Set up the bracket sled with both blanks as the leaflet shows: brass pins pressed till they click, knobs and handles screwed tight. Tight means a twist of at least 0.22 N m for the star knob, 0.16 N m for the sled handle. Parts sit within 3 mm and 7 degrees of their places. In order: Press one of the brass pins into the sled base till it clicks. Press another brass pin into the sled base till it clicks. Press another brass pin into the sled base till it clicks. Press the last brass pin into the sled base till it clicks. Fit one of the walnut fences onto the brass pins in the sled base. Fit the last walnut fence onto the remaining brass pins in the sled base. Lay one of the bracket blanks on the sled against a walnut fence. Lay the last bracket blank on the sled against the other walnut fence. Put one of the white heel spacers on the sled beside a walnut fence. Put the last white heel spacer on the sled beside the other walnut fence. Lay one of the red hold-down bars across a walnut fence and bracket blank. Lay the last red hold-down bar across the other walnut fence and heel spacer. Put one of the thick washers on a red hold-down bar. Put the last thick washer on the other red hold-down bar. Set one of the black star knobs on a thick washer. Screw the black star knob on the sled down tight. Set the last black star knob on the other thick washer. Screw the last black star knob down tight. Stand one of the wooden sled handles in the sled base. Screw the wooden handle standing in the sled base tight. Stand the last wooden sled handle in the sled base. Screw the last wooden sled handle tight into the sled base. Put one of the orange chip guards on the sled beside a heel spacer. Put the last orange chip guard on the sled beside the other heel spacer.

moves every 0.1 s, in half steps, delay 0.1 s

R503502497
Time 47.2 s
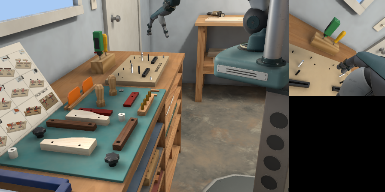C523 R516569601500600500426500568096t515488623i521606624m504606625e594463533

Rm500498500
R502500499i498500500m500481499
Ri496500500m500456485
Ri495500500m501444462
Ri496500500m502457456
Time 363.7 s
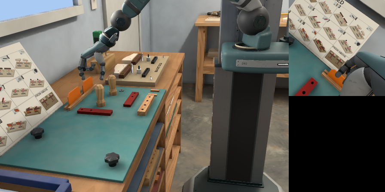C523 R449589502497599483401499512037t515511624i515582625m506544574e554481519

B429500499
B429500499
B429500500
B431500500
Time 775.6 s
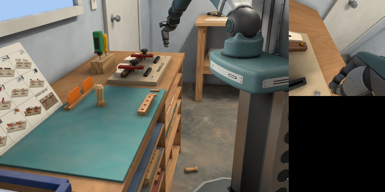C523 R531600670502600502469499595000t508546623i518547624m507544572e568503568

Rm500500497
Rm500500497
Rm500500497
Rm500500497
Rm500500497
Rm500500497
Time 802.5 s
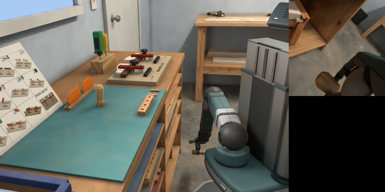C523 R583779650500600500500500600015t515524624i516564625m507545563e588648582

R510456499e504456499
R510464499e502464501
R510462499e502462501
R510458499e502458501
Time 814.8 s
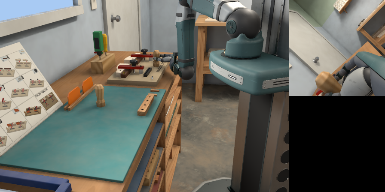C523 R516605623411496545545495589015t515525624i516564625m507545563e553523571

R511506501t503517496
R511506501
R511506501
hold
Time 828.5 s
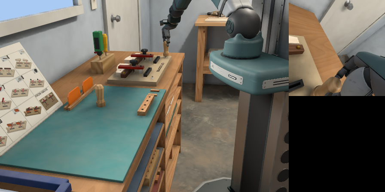C523 R531597669500600504471496596016t515525624i515568625m506544563e568501567

R513500501
hold
R515500500
R516502500
R515504502
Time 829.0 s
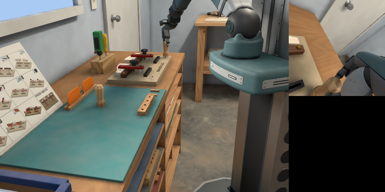C523 R531597669499600504471496596016t515525624i515568625m506544563e568501567

R515504502
hold
hold
hold
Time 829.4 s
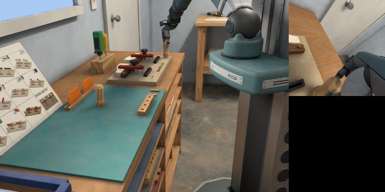C523 R531597669499600504471496596016t515525624i515568625m506544563e568501567

hold
R515504502
R515506502
R515506502
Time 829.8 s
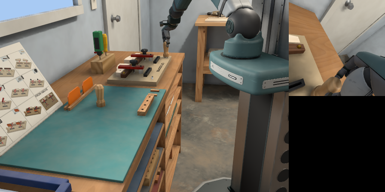C523 R531598669499600504471496596016t515525624i515568625m506544563e568501567

R515504502
hold
Rt502513497i502482495
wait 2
Rt501509498i502492498m500500501
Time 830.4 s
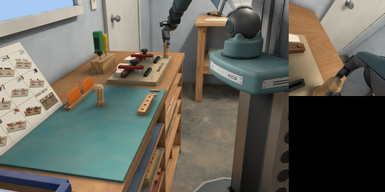C523 R531599669499600504471496596016t515526624i514569626m506544563e568501567

Rt500496500i500504500m500500502
Rt498495500i502505500m500500503
Rt492497500i508502500m500500503
Rt485502500i514497500m500500503
R515502502t483507500i517492500
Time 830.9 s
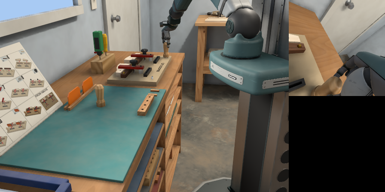C523 R531598669499600504471496596022t513522624i517574626m506544566e568501567

Rt488509500i512491500m500500502
Rt498512500i503489499
Rt508515499i494486497
Rt513517498i491483495m500500501
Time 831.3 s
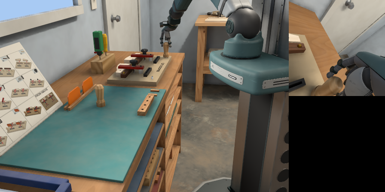C523 R531599669499600504471496596009t496531624i534564626m506544568e568502567

Rt514510499i492487496
Rt514509499i492488496
Rt514509498i491488495
Rt514511497i491487495
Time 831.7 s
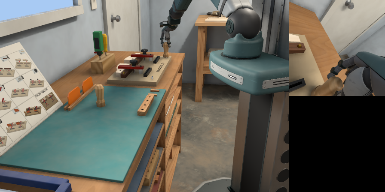C523 R531599669499600504471496596006t501533624i530564626m506544569e568502567

Rt514512496i491487495
Rt514513496i492486495m500500501
Rt514515495i493484495
Ri495483495
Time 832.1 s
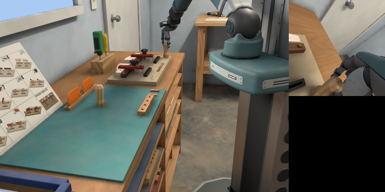C523 R531599669499600504471496596014t509528625i522569626m506544570e568502567

Rt510517494i496483495
Rt503498499i497501499
Rt501495499i499504499
Rt499495500i501504500
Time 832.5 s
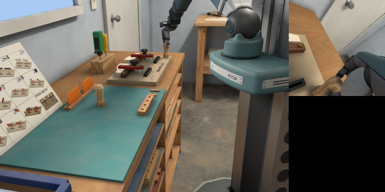C523 R531599669500600504471496596017t516526624i515571626m506544570e568502567

Rt494497500i505502500
Rt487501500i512498500
Rt482506500i516494500
Rt484509500i514492500
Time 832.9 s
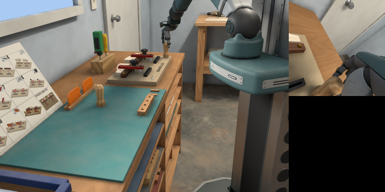C523 R531599669499600504471496596022t510522624i520573626m506544570e568501567

Rt493511500i506490500
Rt505514499i497487498
Rt513517498i492483496
Rt515510499i492486496
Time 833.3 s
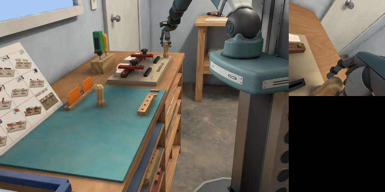C523 R531599669499600504471496596006t497533624i533564626m506544570e568502567

Ri492487496
Rt514509499
Rt514511498i492487495
Rt514511497i491487495
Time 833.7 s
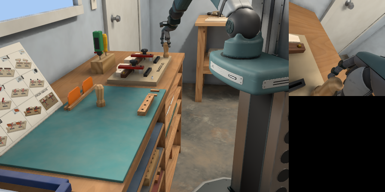C523 R531599669499600504471496596007t502532624i529564626m506544570e568502567

Rt515512495i491486494
R515500500t514514495i492485495
Rt513515495i494484495
Rt511517495i495483495
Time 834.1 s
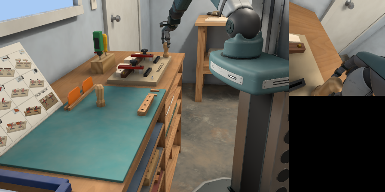C523 R531599669499600504471496596014t509528624i520569626m506544570e568502567

Rt504499499i495500499
Rt502496499i498502499
Rt500495500i500504500
Rt497496500i503502500
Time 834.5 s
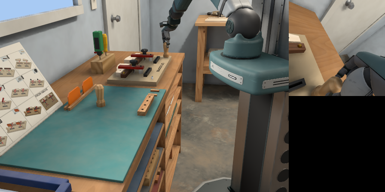C523 R531599669499600504471496596019t514525624i514572626m506544570e568502567

Rt491499500i510500500
Rt484504500i515495500
Rt483508500i516492500
Rt490510500i510491500
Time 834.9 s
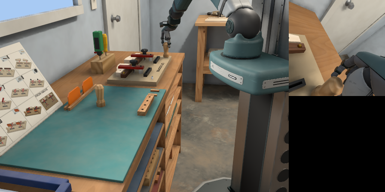C523 R531599669499600504471496596019t503524624i527571626m506544570e568501567

Rt501513500i501489499
Rt510516499i493485497
Rt513516498i491483495
Rt514509499i492487496
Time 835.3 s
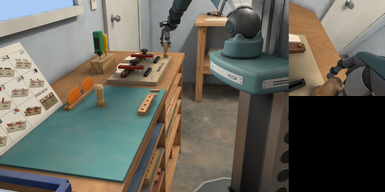C523 R531599669499600504471496596004t498534624i532563626m506544570e568501567

hold
Rt514509498i491488495
Rt514512497i491487495
Rt515513496i491487495
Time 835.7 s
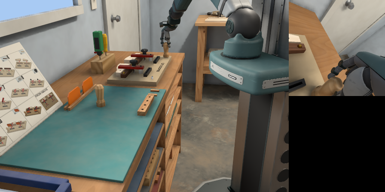C523 R531599669499600504471496596008t501531625i530564626m506544570e568501567

Rt515514495i492486495
Ri493484494
Rt511517494i494483494
Rt508518494i496482495
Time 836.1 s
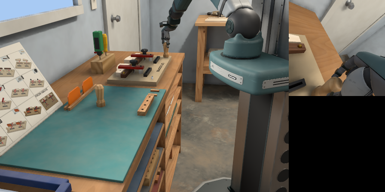C523 R531599669499600504471496596015t513527625i519569626m506544570e568502567

Rt501498499i497501499
Rt498495500i499504500
Rt496495500i501504500
Rt492498500i507501500
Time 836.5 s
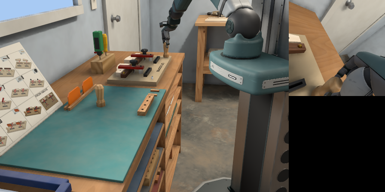C523 R531599669499600504471496596020t516524624i515573626m506544570e568502567

Rt486502500i513497500
Rt483507500i517493500
Rt486509500i513491500
Rt496511499i505490499
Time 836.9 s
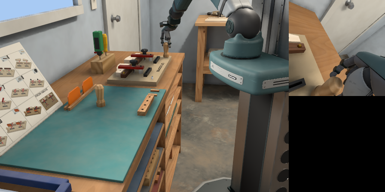C523 R531599669499600504471496596019t503524624i527571626m506544570e568501567

Rt506514499i495486497
Rt512517498i491484496
Rt514510499i492487496
hold
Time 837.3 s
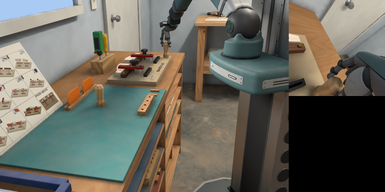C523 R531599669499600504471496596005t498534624i532563626m506544570e568502567

Rt514510498i492487495
Rt514511497i491487495
Rt515512497i491487495
Rt515513496i491486495
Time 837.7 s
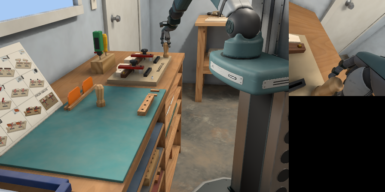C523 R531599669499600504471496596009t501531624i528565626m506544570e568502567

Rt515514495
Rt514516495i494484495
Ri496483495
Rt504499499i495500499
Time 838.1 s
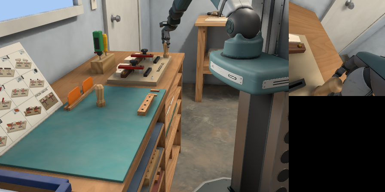C523 R531599669499600504471496596015t511527624i518570626m506544570e568502567

Rt502496499i497503499
Rt501495500i499504500
Rt497497500i504502500
Rt489500500i511499500
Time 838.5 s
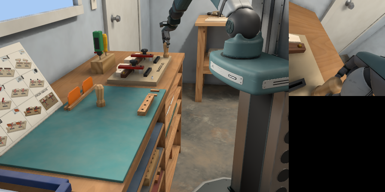C523 R531599669499600504471496596021t515523624i515573626m506544570e568501567

Rt483505500i516494500
Rt483509500i515492500
Rt491510500i508491500
Rt503513499i499488498
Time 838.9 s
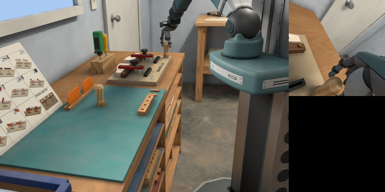C523 R531599669499600504471496596016t499526624i530569626m506544570e568501567

Rt512516498i493484496
Rt513515498i491484495
Rt514509499i492487496
hold
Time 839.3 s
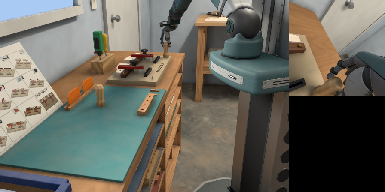C523 R531599669499600504471496596004t499534624i531563626m506544570e568502567

Rt514510499i492487496
Rt514511497i492487495
Rt514512497i492487495
Rt514513496
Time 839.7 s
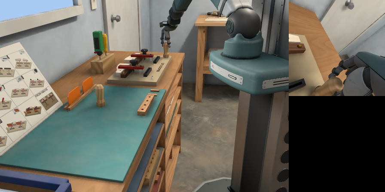C523 R531599669499600504471496596010t503531624i527566626m506544570e568501567

Rt514514496i494485495
Ri495485495
hold
Rt501497499i499502499
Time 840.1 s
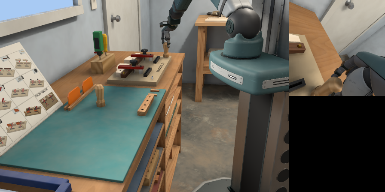C523 R531599669499600504471496596014t509528624i521569626m506544570e568502567

Rt499495499i501504499
Rt497495500i502503500
Rt493499500i506500500
Rt489503500i509496500
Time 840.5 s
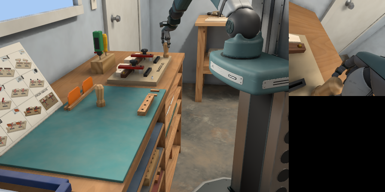C523 R531599669499600504471496596020t508523624i522572626m506544570e568501567

Rt488507500i511493500
Rt492508500i507493500
Rt501511500i501491499
Rt510515499i494486497
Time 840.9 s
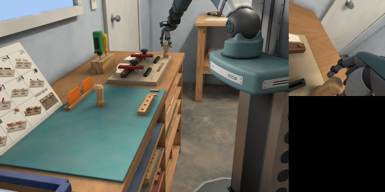C523 R531599669499600504471496596011t495529624i533566626m506544570e568501567

R515502502t513516498i491483495
Rt514510499i492487496
hold
hold
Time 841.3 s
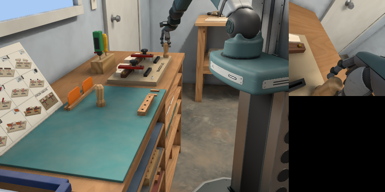C523 R531599669499600504471496596005t499534624i531563626m506544570e568502567

Ri493487496
Rt512511499
Ri493487496
Rt513511498
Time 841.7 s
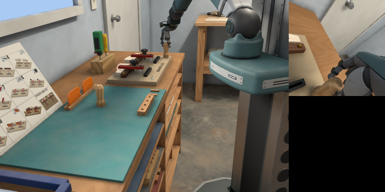C523 R531599669499600504471496596007t500532624i530564626m506544570e568502567

hold
Ri495487496
Rt508514497i496486495
Rt501506499i499494498
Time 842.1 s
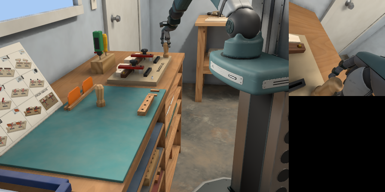C523 R531599669499600504471496596009t502530624i528565626m506544570e568502567

Rt496498499i503501499
Rt496496500i502503500
Rt501494500i498505500
Rt508493500i491506500
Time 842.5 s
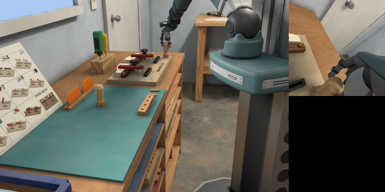C523 R531599669499600504471496596012t499529624i531568626m506544570e568502567

Rt514494500i486506500
Rt501500500i499500500
Rt499500500i502499500m500500501
Rt504498501i497500500m500499503
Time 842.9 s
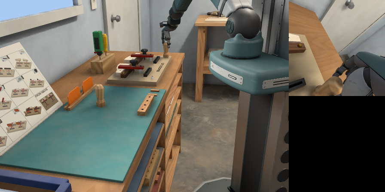C523 R531599669499600504471496596020t507524624i522573626m506544570e568502567

Rt510496500m500499504
Rt509508500i492498499
Rt504507499i496495499
Rt501506500i498494500
